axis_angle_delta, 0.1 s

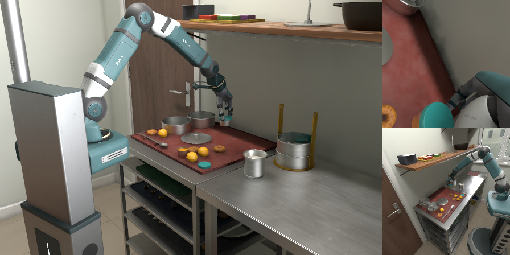R 616 -191 170, -13 -24 -96, 99 3 -14, 30, tips 15 16 124, 15 77 125, 7 45 63. Base. Camera -692 -980 636, 76 57 -32, 59 -80 -2

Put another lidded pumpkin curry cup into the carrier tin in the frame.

position: -1.4 -5.2 1.4; rotation: -0.02 0.14 -0.99 5.0; gripper: 1.5; thumb: 0.1 1.3 -0.2; index: 0.1 -1.4 -0.2; middle: 0.0 0.0 0.0
base: 0.0 0.0 0.0
